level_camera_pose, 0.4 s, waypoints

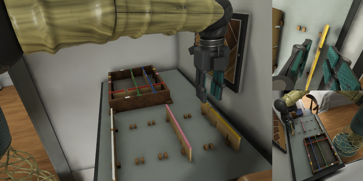R 188 298 509, 0 100 0, 99 0 14, 35. Camera 410, -6 45 89, 99 13 0
R547574377500600500599500514035

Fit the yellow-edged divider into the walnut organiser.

R549576374500600500599500514035
